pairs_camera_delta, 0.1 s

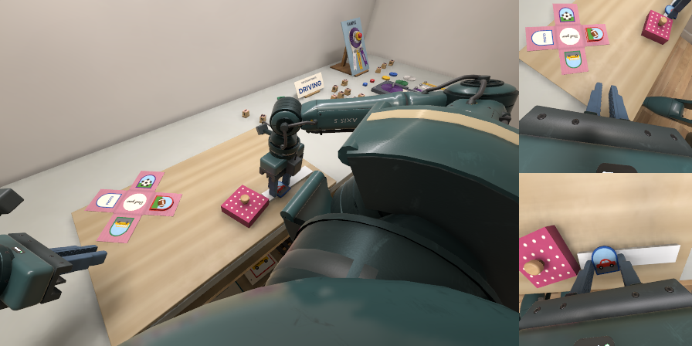R 53 35 605, 0 71 70, 67 -52 53, 43. L -282 139 386, 28 18 94, 90 30 -32, 14. Base. Head -54 45. Camera 483, 0 -71 -70

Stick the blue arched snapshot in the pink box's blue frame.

R: position x=-8 y=-14 z=-15 rotation rx=+0.0 ry=-0.7 rz=+0.0 grip=-4 | L: position x=+0 y=-1 z=+1 rotation rx=-0.1 ry=+0.0 rz=+0.0 | base forward=+0 left=+0 turn_left=+0.0
